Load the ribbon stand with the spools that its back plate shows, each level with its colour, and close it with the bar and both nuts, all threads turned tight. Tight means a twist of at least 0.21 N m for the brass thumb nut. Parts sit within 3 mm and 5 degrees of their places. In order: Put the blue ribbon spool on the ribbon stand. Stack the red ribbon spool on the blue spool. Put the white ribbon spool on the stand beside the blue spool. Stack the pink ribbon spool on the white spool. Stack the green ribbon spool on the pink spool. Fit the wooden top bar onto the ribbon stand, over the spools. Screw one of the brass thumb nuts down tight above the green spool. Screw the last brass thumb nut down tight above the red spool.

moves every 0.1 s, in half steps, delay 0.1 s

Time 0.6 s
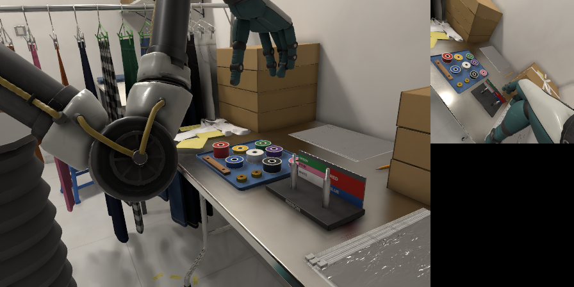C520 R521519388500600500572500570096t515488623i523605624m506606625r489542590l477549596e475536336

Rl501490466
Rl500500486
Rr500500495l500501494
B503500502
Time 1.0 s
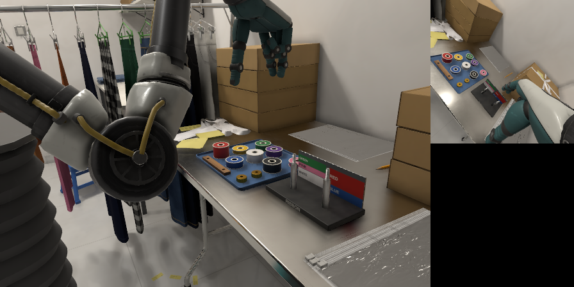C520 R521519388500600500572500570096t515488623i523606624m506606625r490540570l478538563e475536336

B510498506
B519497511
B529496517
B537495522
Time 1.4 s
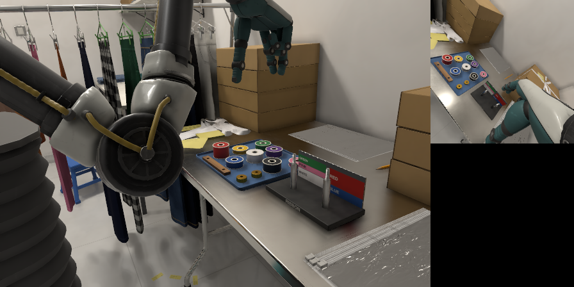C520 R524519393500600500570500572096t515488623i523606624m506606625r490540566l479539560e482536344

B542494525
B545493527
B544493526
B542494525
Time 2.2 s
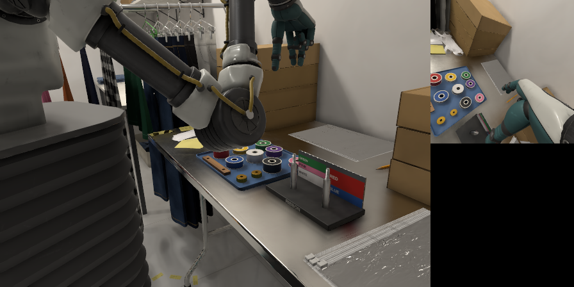C520 R545520436500600500559500581096t515488623i523606624m506606625r490540566l479539560e509536378

hold
hold
hold
hold
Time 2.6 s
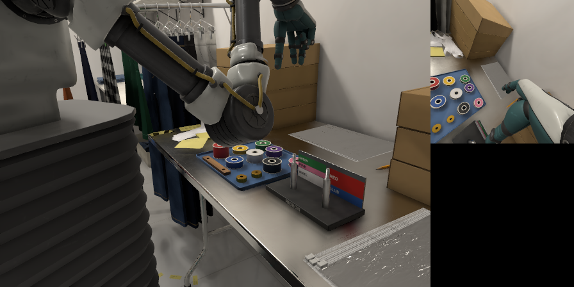C520 R546519438500600500558500581096t515488623i523606624m506606625r490540566l479539560e510536379

hold
hold
hold
hold
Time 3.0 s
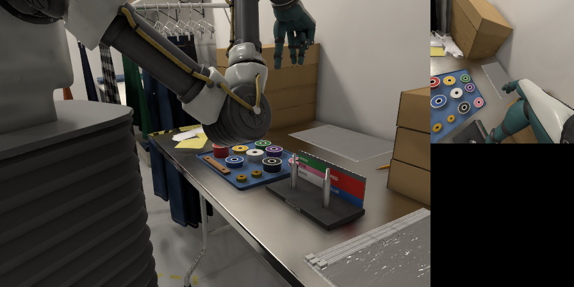C520 R546519439500600500558500581096t515488623i523606624m506606625r490540566l479539560e510536380

hold
R484518509500490500500t500508501i500489501m500492500
R471542520500478500500t500512501i500485501m500488500
R459564530500468500500t500514501i501487500m500488500
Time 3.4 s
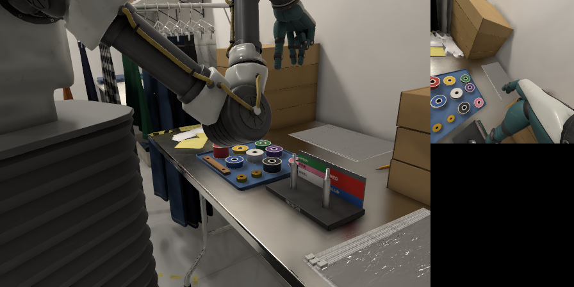C520 R545522440499600500554500584092t515493624i523598626m506602625r490540566l479539560e507539379

R454572534499464498500t500511500i501496500m500488500
R453578536500462500500t500506500i500496500m500495500
R451580537502460499500t500503500m500496500
R452578534502460499500t500506500i500496500r500501499l500500499
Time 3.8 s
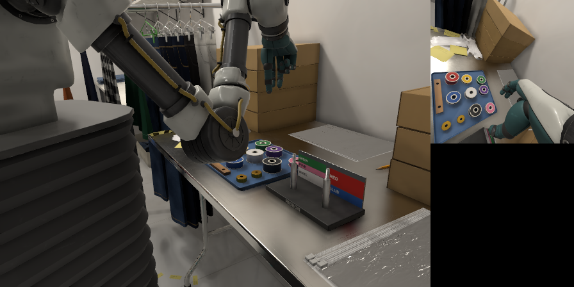C520 R535540448500600500527500596068t515505624i524588625m506589625r490540566l479539560e495547380

R452580534500460500500t500501500i500499500m501500500r500501500
R452580534500460500500m500499500
R452580534500462500500i500501500l501500500
R454580534500462500500
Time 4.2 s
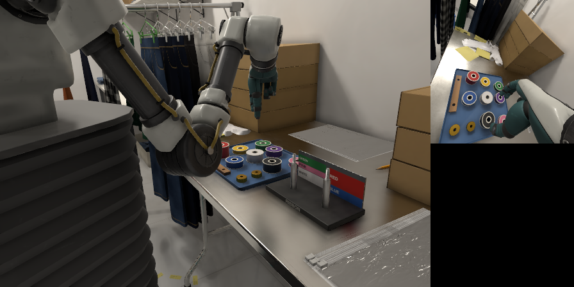C520 R526556454500600500501500600065t515507624i524587625m506588625r490541566l478539559e483553383

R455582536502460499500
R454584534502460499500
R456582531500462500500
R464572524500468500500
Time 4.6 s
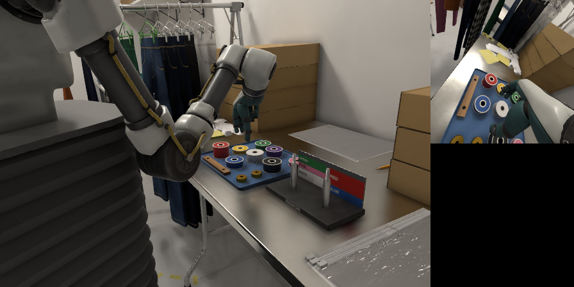C520 R517574462500600500473500596066t515507624i524587625m506588625r490541566l479539559e474555388

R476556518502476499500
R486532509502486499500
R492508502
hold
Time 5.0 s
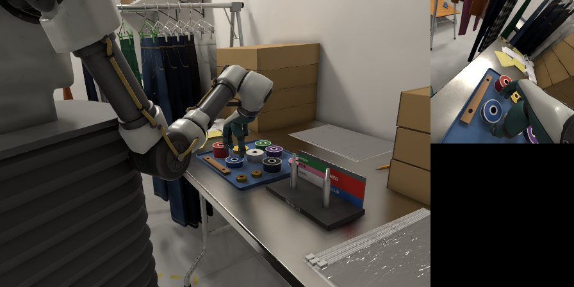C520 R513585465500600500459500591066t515507624i524587625m506588625r490541566l479539559e472555390

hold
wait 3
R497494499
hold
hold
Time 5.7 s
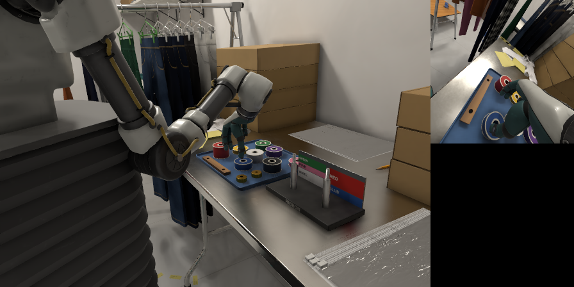C520 R513584465500600500459500591066t515507624i524587625m506588625r490541566l479539559e472555390

hold
R510496492
R524496484
R529496480
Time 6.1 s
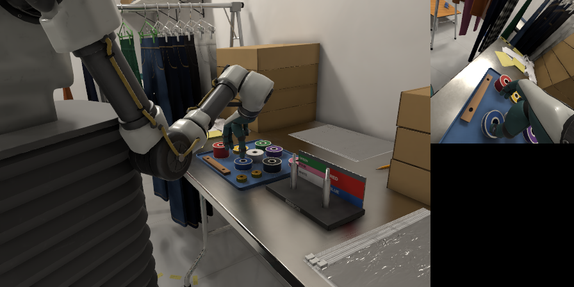C520 R515584463500600500459500591066t515507624i524587625m506588625r490541566l479539559e475554388

R524496482
R513496489
R503496497
hold
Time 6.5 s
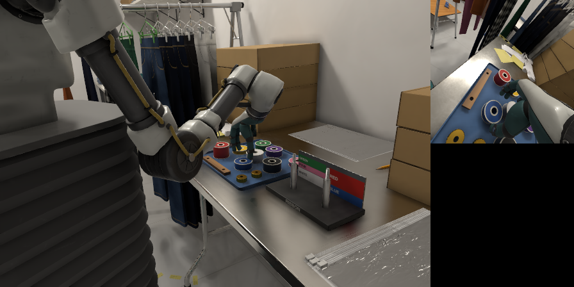C520 R519584461500600500459500591066t515507624i524587625m506588625r490541566l479539559e478554385

hold
hold
R497516499
R497534499
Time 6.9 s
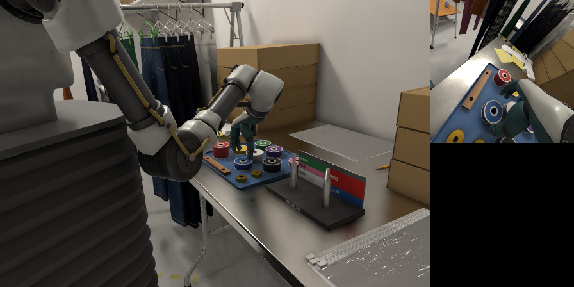C520 R519587461500600500459500591066t515507624i524587625m506588625r490541566l479539559e478554385

R497536499
R498524501t500505500i500495500m500495500
R498514501
R498508501t500505500i500495500m500495500
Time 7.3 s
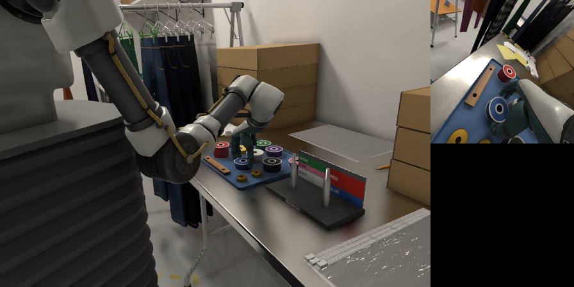C520 R519592461500600500459500591058t515510624i524584625m506584625r490541566l479539559e477555385

Rt500504500i500495500m500495500
Rt500504500m500495500
Rt500501500i500499500m500499500
Rt500508499i500497499m500497499r500500498l500500499
Rt501515498i499494499m500494498r500500497l500500497
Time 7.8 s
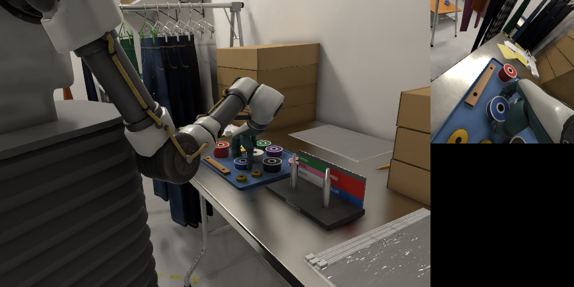C520 R519593461500600500459500591052t515513624i524580625m506580625r490541566l479539559e477555385

Rt501517498i499492499m500493498
Rt501518497i499490499m500491498r500500497l501500497
Rt501517498r500500497
R497492499t501515498i499491499l501501498
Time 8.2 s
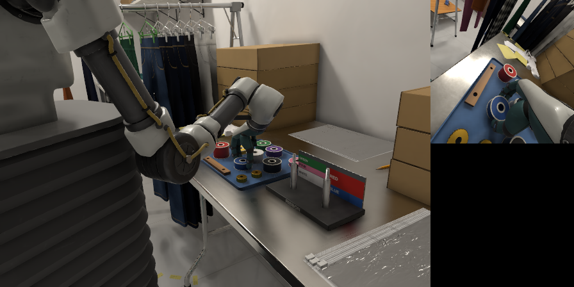C520 R519593461500600500459500591049t515515624i524579625m506579625r490541562l479539556e477555385

R497470499t501514499i499492500m500493499r500500497l500500498
R502444493499498498500t501513499i499493500m500494499l500500498
R513424477499494498500t501512499i499494500r500500497l500500498
R525420454500492500500t501510498m500495499l500501498
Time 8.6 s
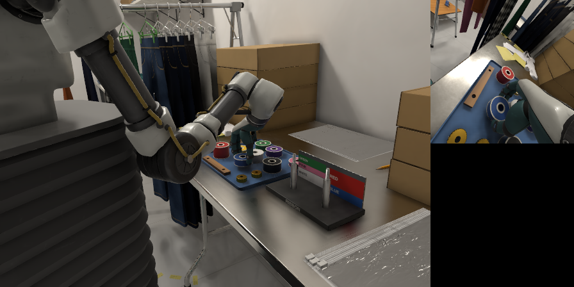C520 R519585460500600500458500591050t515514625i524579626m506579625r491540559l479539553e480554383

R536426436500490500500t501510499i500495499r499501498
R543440425500488500500t500509499m500496499l500501499
R548450421499488503500l500501499
R549458419499488503500t500511499r500501499
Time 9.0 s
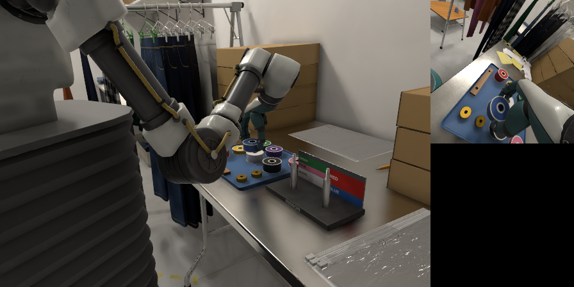C520 R529570444500600500450500587050t515514624i524579625m506579625r490541557l479541551e496548367

R549464417500488500500t501511499m500495500l500501500
R548468415500488500500t501512499i499494500r500502499
R551470412500486500500m500495499
R554474413500486500500t501511499
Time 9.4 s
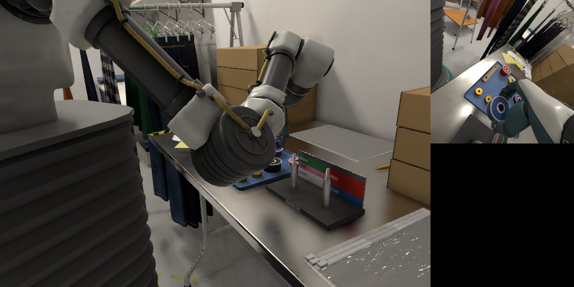C520 R540564426501600500442500582050t515514624i524579626m506579626r490543556l478542551e511533346

R553480411500486500500t501509499i499495499
R553484411501488502500
R553488411500488500500t501509499m500496499
R552492416500488500500t501510499
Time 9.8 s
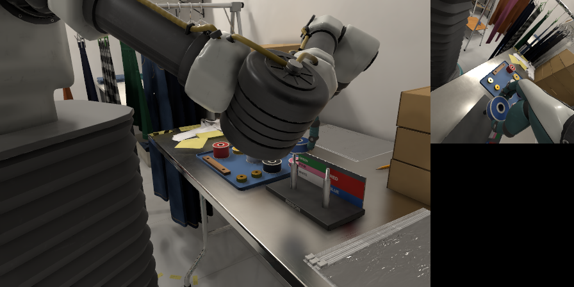C520 R552561407500600500435500576050t515514624i524579625m506579625r490543556l478542551e519514330

R540502430498488501500t501511499m500495499
R528508451498492501500
R515506474i499494500
hold
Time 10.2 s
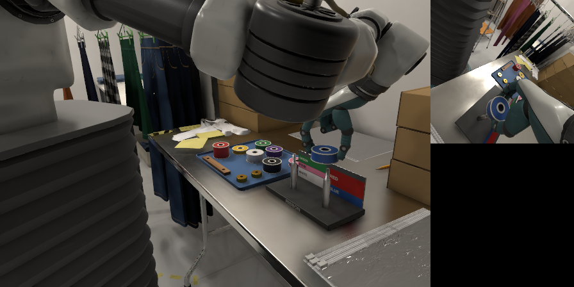C520 R559562396500600500430500572050t515514624i524579625m506579625r490543556l478542551e520507327

hold
hold
hold
hold
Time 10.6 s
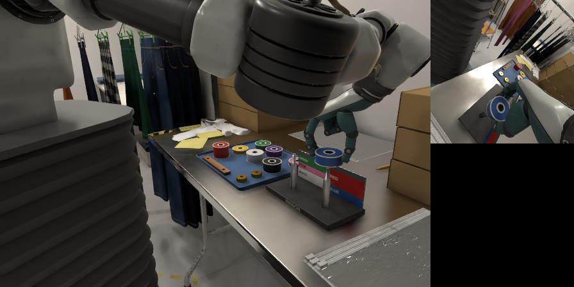C520 R559562396500600500430500572050t515514624i523579626m506579625r490543556l478542551e520508327

hold
R496512501
R497528503
R496536501
R498532501
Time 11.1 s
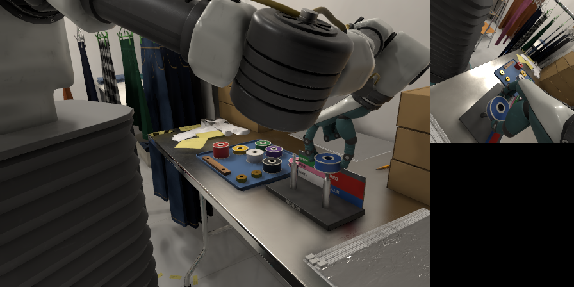C520 R559568396500600500430500572050t515514624i523579626m506579625r490543556l478542551e519512329

R498530501
R498532501
R496544501
R498560501
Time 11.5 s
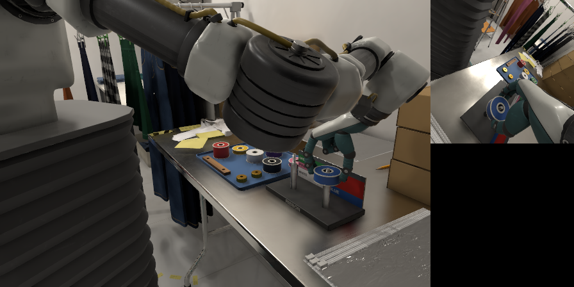C520 R559578396500600500430500572050t515514624i523579626m506579625r490543556l478542551e517519332

R498568501t500510499i500495499m500496499
R496564501
R496542501
R498518501
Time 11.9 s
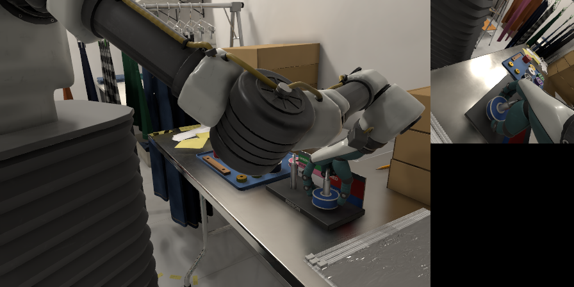C520 R559589396500600500430500572050t515513624i524579625m506579625r490543556l478542551e513528338

R498502501t501511499
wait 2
Rt500506500i500498500m500498500
Rt499500500i500500501m500499500
Rt500498500i500502500m500502500
Rt500496500i500504500m500504500
Rt500493500i500508500m500508500r500499502l500499501
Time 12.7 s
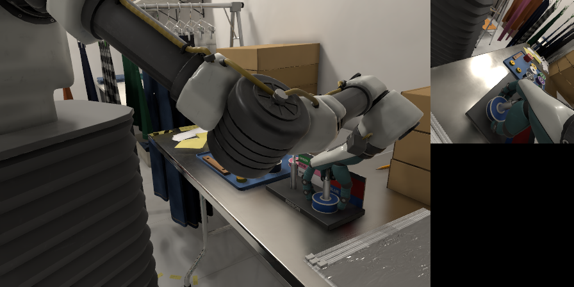C520 R559590396500600500430500572054t515511624i524580626m506580625r490543556l478542551e513528338

Rr500500504l500500503
Rt500497500r500499504l500499504
Rl501497504
Rr500497504l501498505
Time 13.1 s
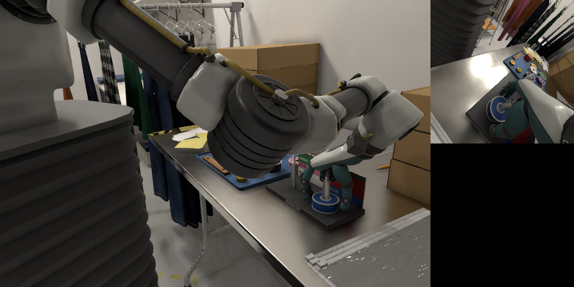C520 R559590396500600500430500572067t515506624i524587626m506587625r490542560l478541555e513528338

Rr500498504
R497480499r500499505
R497452499r500500502l500500501
R496422501r500500502
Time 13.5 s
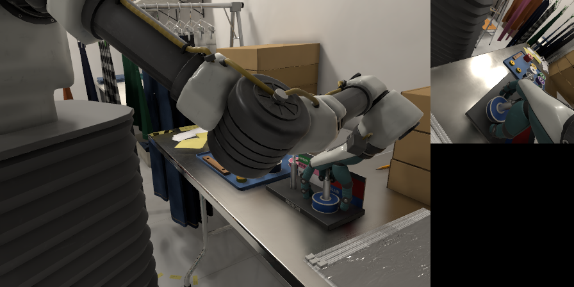C520 R559587396500600500431500572067t515506624i524588626m506587625r490540565l479539559e514525336

R495402504
R484400522
R467416548
R450440573
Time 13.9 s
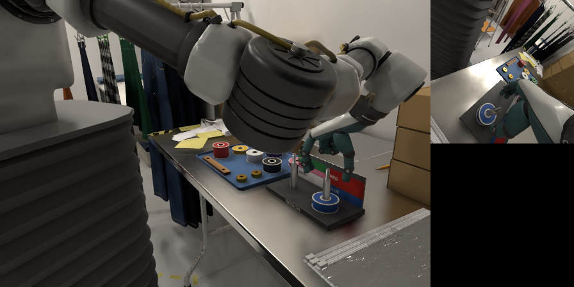C520 R557569399500600500430500572067t515506624i524588626m506587625r490540566l478539559e518515331

R442462586
R440480593
R441488595
R440494593
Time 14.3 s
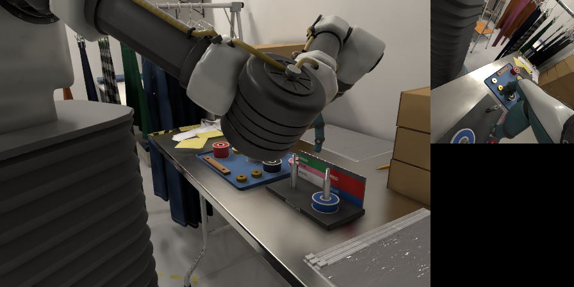C520 R545562418500600500430500572067t515506624i524588626m506587625r490540566l478539559e515529344

R438498594
R436502594
R438504594
R440508593
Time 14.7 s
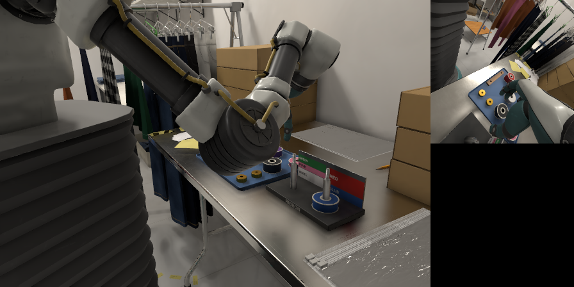C520 R533562437500600500430500572067t515506624i524588626m506587625r490540566l478539559e504543368

R440512593
R437514592
R437516590
R439518589
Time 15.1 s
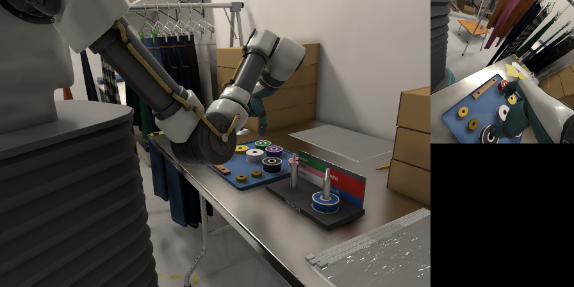C520 R519566459500600499430500572067t515506624i524588626m506587625r490540566l478539559e488548392

R441522591
R443528588
R442534586
R451536575
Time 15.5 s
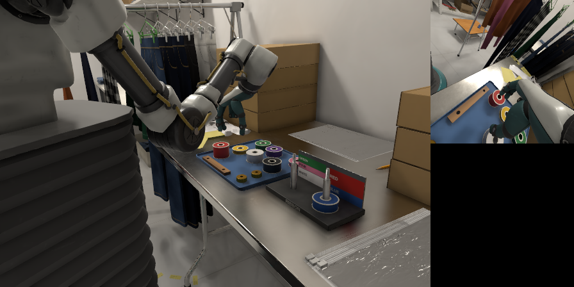C520 R507573479500600499430500572067t515506624i524588626m506587625r490540566l478539559e475545408

R461540555
R478530530
R491514511
R496500501502500499500
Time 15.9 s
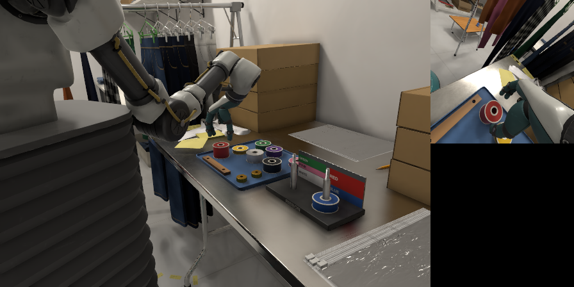C520 R502579487500600499430500572067t515506624i524588626m506587625r490540566l478539559e471543413

hold
hold
hold
R499514498
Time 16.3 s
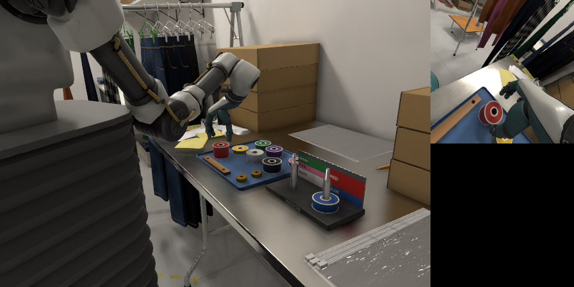C520 R502579487500600500430500572067t515506624i524588626m506587625r490540566l478539559e470543413

R501530497
R501536497
R499530498t500506500i500495500m500495500
R497520499t500510500i500490500
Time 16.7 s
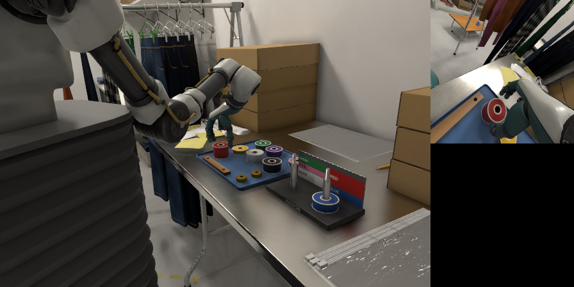C520 R502586486500600500430500572066t515506624i524587626m506587625r490540566l478539559e471543412

R498510501t500504500i500496500m500495500
R498502501t500504500i500495500m500495500
Rt500502500i499498500m500499500
Rt501509499i499495499m500497499r500501498l501500499
